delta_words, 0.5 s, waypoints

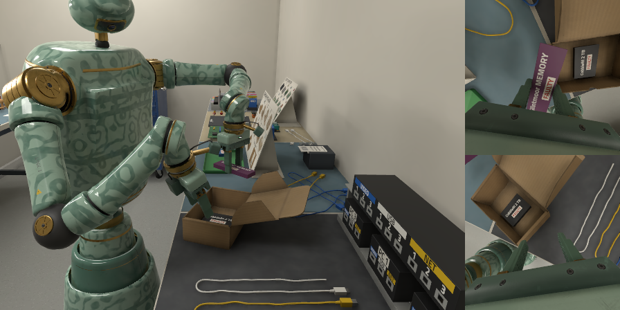R -73 391 723, 28 92 28, 60 6 -80, 60. L 9 402 1006, 0 100 -1, -64 -1 -77, 41. Base. Camera 1340, 1 34 94, 100 -2 0

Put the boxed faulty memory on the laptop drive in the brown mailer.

R right 0 L left 13 down 8 near 44 cw 35 close 6 B500500500
